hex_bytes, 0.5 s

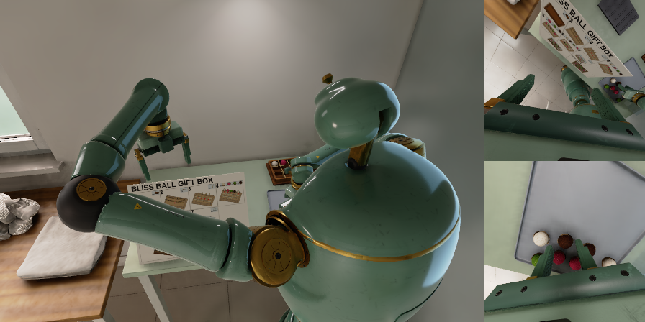R 198 822 757, 0 100 1, 78 -1 63, 42. L -223 458 582, 0 100 0, 81 0 58, 110. Base. Camera 891, -2 61 79, 100 3 0

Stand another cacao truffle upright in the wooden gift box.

7AC7FE8B98008008009D6800800800800800800000800800800
